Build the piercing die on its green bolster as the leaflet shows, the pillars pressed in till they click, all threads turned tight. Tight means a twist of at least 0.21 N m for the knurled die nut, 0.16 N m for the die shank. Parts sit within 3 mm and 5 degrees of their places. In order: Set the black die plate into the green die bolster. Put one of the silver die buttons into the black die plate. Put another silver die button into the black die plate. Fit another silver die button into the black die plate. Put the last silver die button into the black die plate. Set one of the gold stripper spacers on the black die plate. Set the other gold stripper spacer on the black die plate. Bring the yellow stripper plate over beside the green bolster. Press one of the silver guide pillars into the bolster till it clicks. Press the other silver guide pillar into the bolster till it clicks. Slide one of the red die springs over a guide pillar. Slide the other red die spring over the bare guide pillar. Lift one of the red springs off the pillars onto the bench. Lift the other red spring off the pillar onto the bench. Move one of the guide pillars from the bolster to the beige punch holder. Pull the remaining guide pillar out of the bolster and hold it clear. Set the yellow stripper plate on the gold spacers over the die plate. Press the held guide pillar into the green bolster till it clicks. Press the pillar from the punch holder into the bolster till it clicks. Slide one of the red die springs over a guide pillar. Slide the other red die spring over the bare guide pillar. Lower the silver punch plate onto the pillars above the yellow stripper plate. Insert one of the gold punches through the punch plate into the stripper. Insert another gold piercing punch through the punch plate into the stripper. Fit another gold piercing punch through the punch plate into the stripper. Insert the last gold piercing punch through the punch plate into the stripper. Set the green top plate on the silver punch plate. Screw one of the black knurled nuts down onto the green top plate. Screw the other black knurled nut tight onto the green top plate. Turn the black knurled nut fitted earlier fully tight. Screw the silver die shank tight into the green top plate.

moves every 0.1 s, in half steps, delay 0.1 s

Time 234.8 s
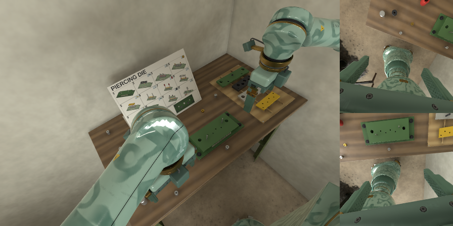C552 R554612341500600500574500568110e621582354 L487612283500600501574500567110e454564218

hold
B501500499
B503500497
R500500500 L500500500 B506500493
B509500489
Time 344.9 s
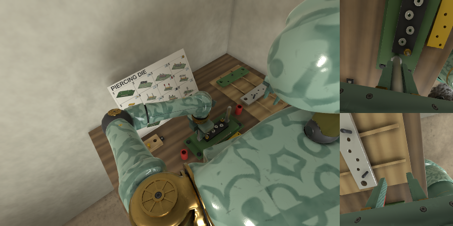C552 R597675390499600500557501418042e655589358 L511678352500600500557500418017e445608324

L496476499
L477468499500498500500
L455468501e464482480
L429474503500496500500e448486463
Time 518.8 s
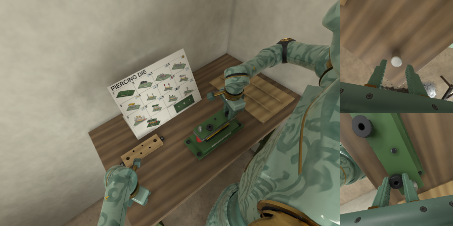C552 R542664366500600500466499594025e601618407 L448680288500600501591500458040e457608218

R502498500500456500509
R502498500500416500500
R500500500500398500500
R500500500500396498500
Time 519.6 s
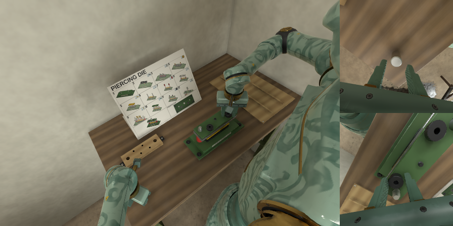C552 R542664366500600501401500512034e599609411 L448680288500600501591500458040e457608218

R502498500500394500500
R500498500500396500500e492464508
R500498500500396500500
R500498500500396498500
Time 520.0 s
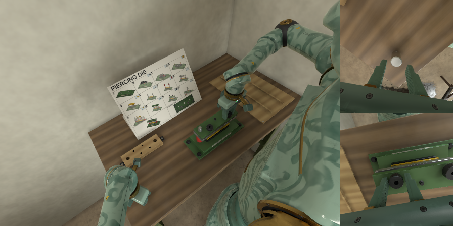C552 R542664366500600501427500432034e597603412 L448680288500600501591500458040e457608218

R500498500500394498500
R500500500498394500500
R502500500498394500500
R502498500500394500500
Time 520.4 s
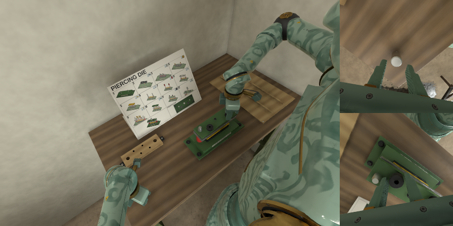C552 R542664366500600500497500400034e595596413 L448680288500600501591500458040e457608218

R500498498500396500500
R500498498500396500500
R500498500500394500500
R502500500500394498500
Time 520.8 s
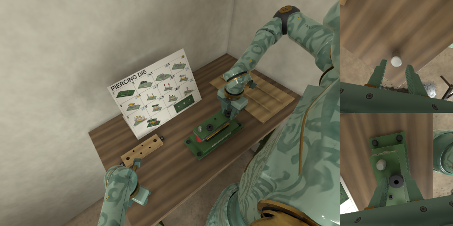C552 R542664366500600501569501427034e593591414 L448680288500600501591500458040e457608218

R502500500500396498500
R500498500500396500500e485466497
R500498500500394500500
R500498500500396500500
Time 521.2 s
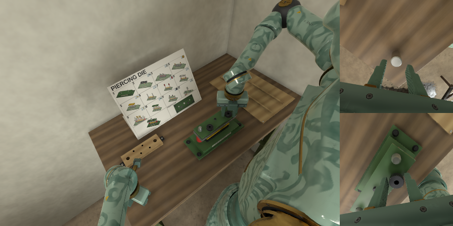C552 R542664366500600501600500497034e591584413 L448680288500600501591500458040e457608218

R500500500500394500500
R500500500500396500500
R500498500500394500500
R502498500500402498500
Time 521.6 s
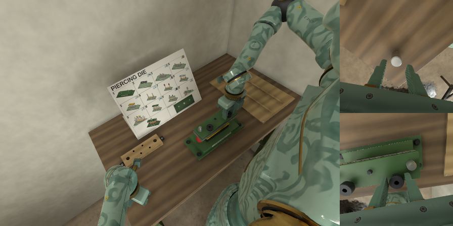C552 R542664366499600501573500569034e588578413 L448680288500600501591500458040e457608218

R500498500500438498500
R500500498500484500466
R502500500500540500500
R502500500500584500500
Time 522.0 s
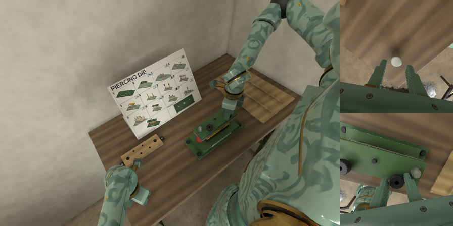C552 R542664366500600500544500590032e586574412 L448680288500600501591500458040e457608218

R500498500500602500500
R500498500500606500500
R500498498502606500500
R501498498502606500500
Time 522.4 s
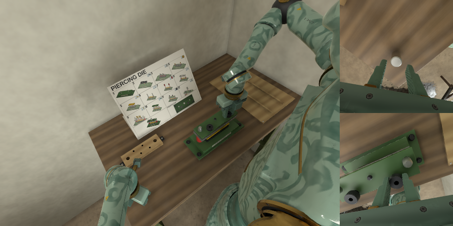C552 R542664366500600500594500533025e589580413 L448680288500600501591500458040e457608218

R500498498500606500500
R500498498500606500500
R500498498500606500500
R500498498500606500500e508522500
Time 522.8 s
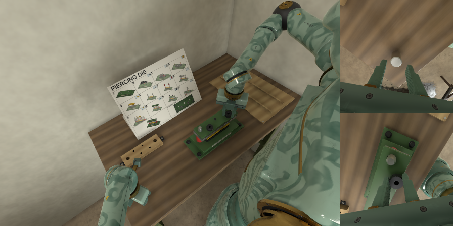C552 R543664366500600500590500456025e592587414 L448680288500600501591500458040e457608218

R500498498500604500500
R500498498500606500500
R500498498502606500500
R500498498502606500500
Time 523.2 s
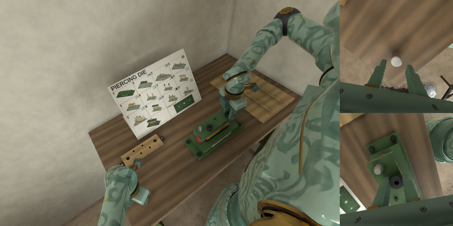C552 R543664366500600500532500405025e594592414 L448680288500600501591500458040e457608218

R498498499500604500500
R498498500500604500500
R500498500502604501500
R500498500502606501500
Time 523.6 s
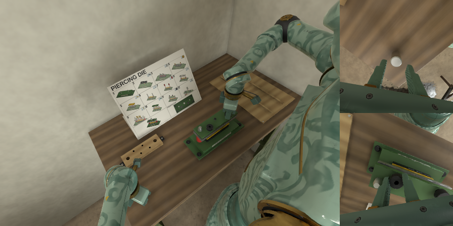C552 R543664366500600500456500410025e596598413 L448680288500600501591500458040e457608218

R498498500502606500500
R500498500502606500500
R500498500502606500500
R500498500502606500500
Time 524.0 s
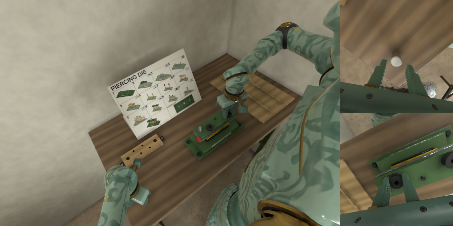C552 R542664366500600500405500468025e598605412 L448680288500600501591500458040e457608218

R500498500502606500500e505522495
R500498502500604500500
R500498502500606500500
R502498500502606500500
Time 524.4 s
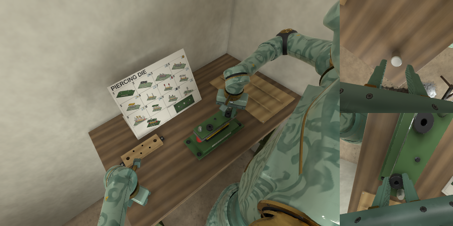C552 R542664366500600500406500535025e600611410 L448680288500600501591500458040e457608218

R502498500502606500500
R502498500500598500500
R502498500500562500500
hold
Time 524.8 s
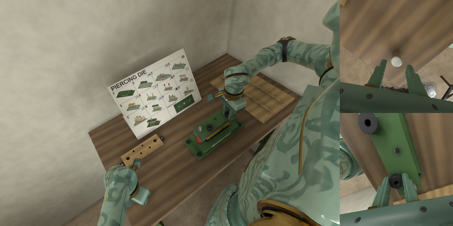C552 R542664366500600500462500593025e601617408 L448680288500600501591500458040e457608218

hold
R502498500500500500500
hold
R502498500500492500510
R502498500500456500509
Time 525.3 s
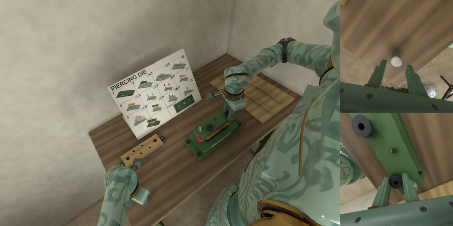C552 R542664366500600500466500594025e601618407 L448680288500600501591500458040e457608218

R502498500500418500500
R502498500500398500500
R500498500500394500500
R500498500500394498500
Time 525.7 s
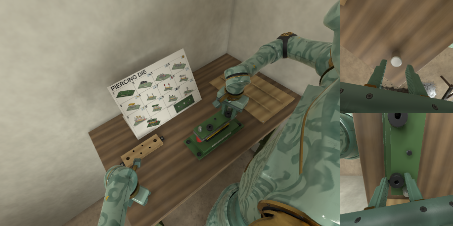C552 R542664366499600501419499558034e600614409 L448680288500600501591500458040e457608218

R500500500500394498500
R500500500500396500500
R500498500500394500500
R502498500500396500500
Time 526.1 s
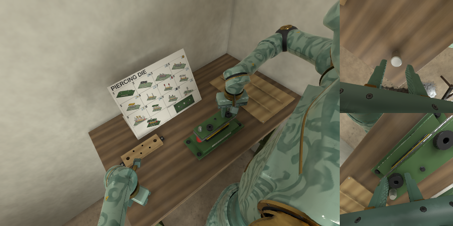C552 R542664366500600501401500483034e599607411 L448680288500600501591500458040e457608218

R502500500500396500500
R500500500500394500500
R500498500500394498500
R500498500500394498500e489466507
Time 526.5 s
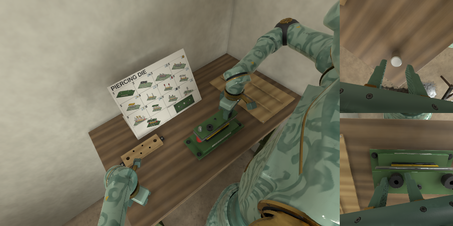C552 R542664366500600501442501418034e597601412 L448680288500600501591500458040e457608218

R500498500498396500500
R501498498498396500500
R502498500500394500500
R500500500500394500500
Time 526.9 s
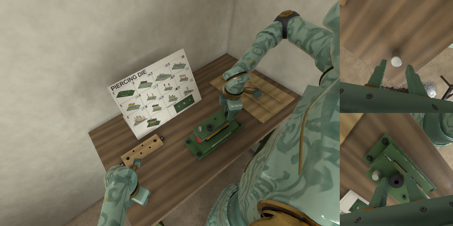C552 R542664366500600500517501401034e595595413 L448680288500600501591500458040e457608218

R500500500500394500500
R500498500500396500500
R502498500500396500500
R502500500500396498500e483466498
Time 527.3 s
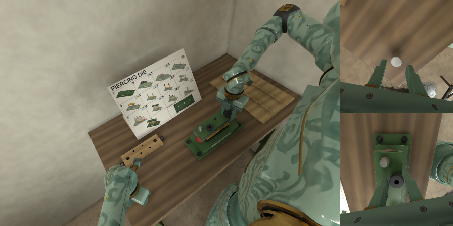C552 R542664366499600501582501442034e593589414 L448680288500600501591500458040e457608218

R500500500500394498500
R500498500500394500500
R500498498500396500500
R500498500500396500500
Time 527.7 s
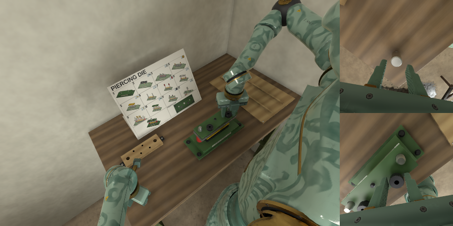C552 R542664366500600501599500517034e590582413 L448680288500600501591500458040e457608218

R500498500500394500500
R500498500500394500500
R502500500500402498500
R502500500500438500500
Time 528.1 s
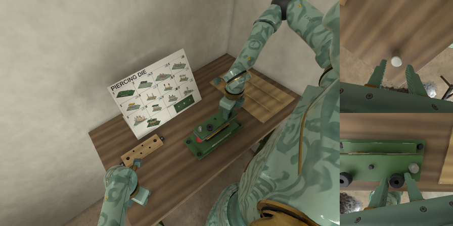C552 R542664366499600500566500575034e587576412 L448680288500600501591500458040e457608218

R500498500500484500466
R500498500502540500500
R500500500500584500500
R500500500500602500500
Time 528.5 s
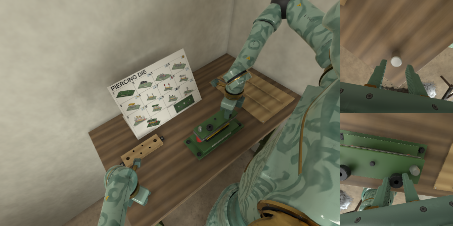C552 R542664366500600501554500584025e586575412 L448680288500600501591500458040e457608218

R500500498500606500500
R501500498500606500500
R500500498500606500500
R500500498500606500500
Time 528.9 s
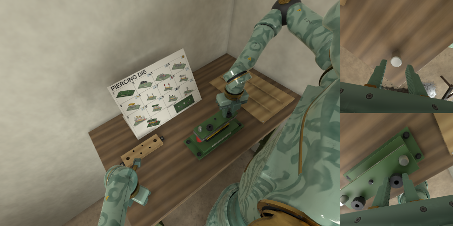C552 R542664366500600501599500513025e589581413 L448680288500600501591500458040e457608218

R500500498500606500500
R500500498500606500500e511524502
R500500498500604502500
R500500498500606502500
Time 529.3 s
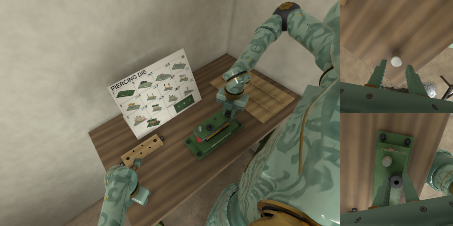C552 R543664366500600500579500439025e592588414 L448680288500600501591500458040e457608218

R500500498500606500500
R498500500500604500500
R498500500500604500500
R500500498502606501500
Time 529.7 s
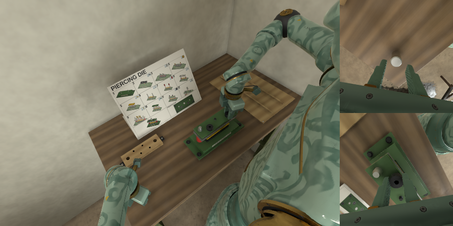C552 R543664366500600500514500401025e595594414 L448680288500600501591500458040e457608218

R500500500502606501500
R498500500500606500500
R498500500500606500500
R500500500502606500500e503522497
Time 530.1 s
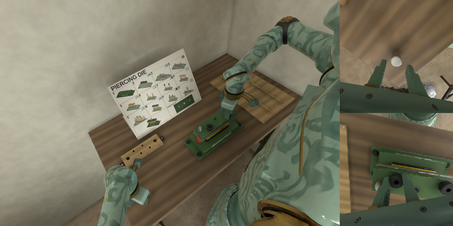C552 R542664366500600500439500421025e597600413 L448680288500600501591500458040e457608218

R500500500502606500500
R500500500502604500500
R500500500502604500500
R500500500502606500500
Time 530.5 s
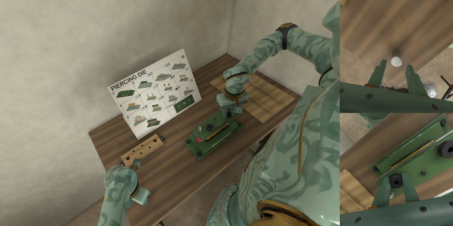C552 R542664366500600500401500486025e598606412 L448680288500600501591500458040e457608218

R500500500500606500500
R500500500500606500500
R502500500500606500500
R502500500500604500500
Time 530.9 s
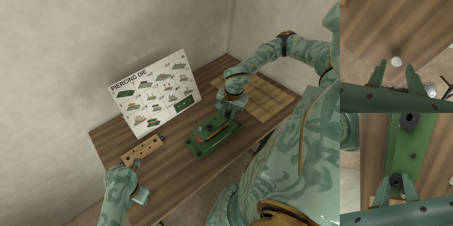C552 R542664366500600500421500561025e600612410 L448680288500600501591500458040e457608218

R502500500500598500500
R502498500500562500500
R502498500500522500500
hold
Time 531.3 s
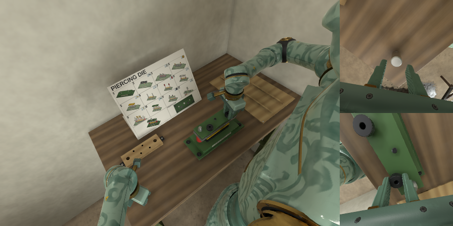C552 R542664366500600500466500594025e601618407 L448680288500600501591500458040e457608218

hold
R502498500500456500510
R502498500500412500509
R502498500500394500500
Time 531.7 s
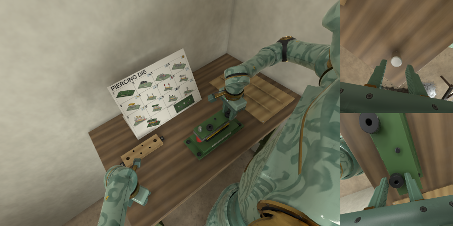C552 R542664366500600500447499585035e601617408 L448680288500600501591500458040e457608218

R500500500500394500500
R500500500500396500500
R500498500500394498500
R500498500500394498500
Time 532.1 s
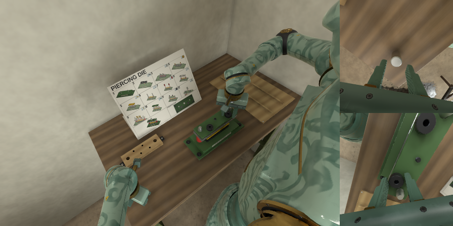C552 R542664366500600501403500522034e600611410 L448680288500600501591500458040e457608218

R500498500500396500500
R502500500500396500500
R502500500500396500500e492464508
R500498500500394500500
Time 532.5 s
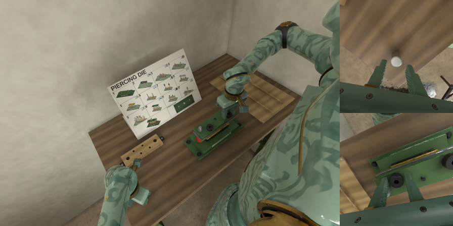C552 R542664366500600501415501447034e598604412 L448680288500600501591500458040e457608218

R500498500500394500500
R500500500500394498500
R500498500500394498500
R500498498498396500500
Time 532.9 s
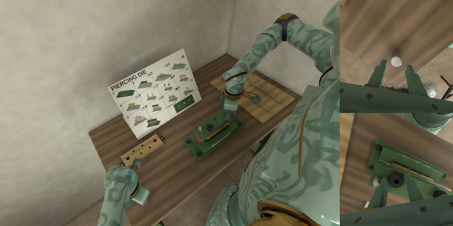C552 R542664366500600501478501402034e595597413 L448680288500600501591500458040e457608218

R501498498498396500500
R502500500500394500500
R500500500500394500500
R500498500500394498500
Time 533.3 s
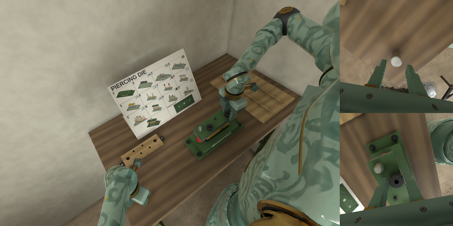C552 R542664366500600501545501411034e594592414 L448680288500600501591500458040e457608218

R500498500500394500500
R500498500500396500500
R502498500500396500500
R500500500500394500500e485466496
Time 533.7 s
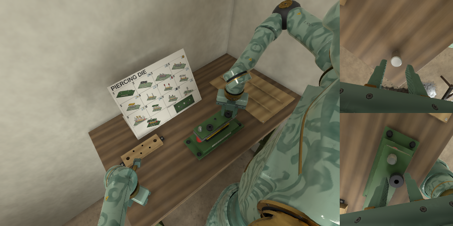C552 R542664366500600501597500478034e591586414 L448680288500600501591500458040e457608218

R500500500500394500500
R500498500500394498500
R502498500500396498500
R500498500500396500500
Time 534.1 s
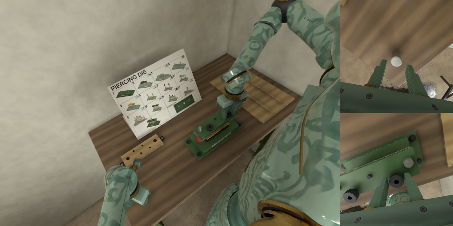C552 R542664366500600500585500553034e588579413 L448680288500600501591500458040e457608218

R500500498500402500500
R501500498500438500500
R502498500500484500466
R502498501500542500500
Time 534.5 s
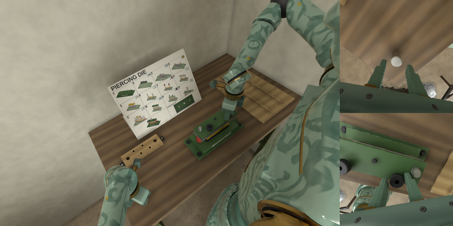C552 R542664366500600500543500590034e586574412 L448680288500600501591500458040e457608218

R500500500500588500500
R500500500500608500500
R500500500500612500500
R500500500500610500500
